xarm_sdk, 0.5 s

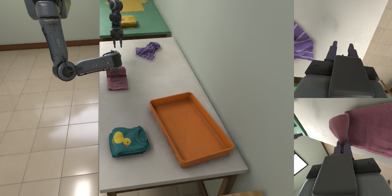R 305 -19 82, 0 61 -79, 0 -79 -61, 11. L 349 261 116, 0 -21 -98, -100 0 0, 37. Base. Camera 310 -1389 933, 12 77 -63, 99 -16 0
right.set_servo_cartesian([305.2, -19.2, 82.3, -142.2, 0.0, 0.2])
right.set_gripper_position(100)
left.set_servo_cartesian([349.2, 260.5, 115.9, -179.9, -12.0, -89.9])
left.set_gripper_position(338)
base.move(0.0, 0.0, 0.0)

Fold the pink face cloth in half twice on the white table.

right.set_servo_cartesian([305.1, -28.5, 81.0, -139.0, -0.1, 0.3])
right.set_gripper_position(76)
left.set_servo_cartesian([349.2, 260.6, 115.9, -179.9, -12.0, -89.9])
base.move(0.0, 0.1, 0.0)
